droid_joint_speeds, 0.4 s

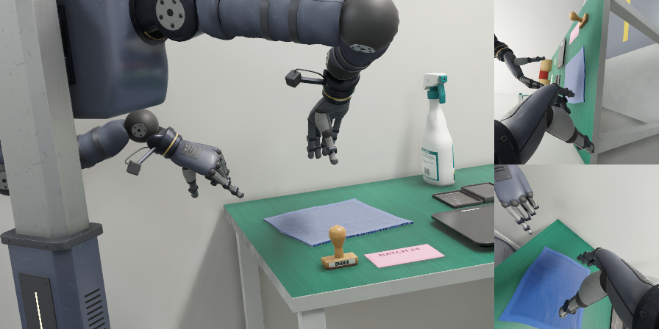R joints 7 83 -31 123 83 -43 -17, 380 -297 151, -8 -2 -100, 65 76 -7, 96, tips 15 -12 123, 21 106 124, 4 106 125, -13 107 122, -28 104 102. L joints -4 16 -58 124 -2 -60 -35, 303 -67 77, 53 0 -85, -6 100 -4, 72, tips 15 12 123, 15 -106 124, 6 -44 75, -10 -40 66, -21 -39 60. Torso joints 787. Camera -1058 -1084 508, 81 55 -22, 54 -83 -10

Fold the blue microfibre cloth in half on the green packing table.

[-0.48, -0.78, 0.59, 0.04, -0.36, -0.45, -0.43, 0.00, 0.000, 0.000, 0.000, 0.000, 0.000, 0.000, 0.000, 0.000, 0.000, 0.000, 0.000, 0.000, 0.000, 0.000, 0.000, 0.00, 0.00, 0.00, 0.00, 0.00, 0.00, 0.00, 0.25, 0.000, 0.000, 0.000, 0.000, 0.000, 0.000, 0.000, 0.000, 0.000, 0.000, 0.000, 0.000, 0.000, 0.000, 0.000, 0.000]
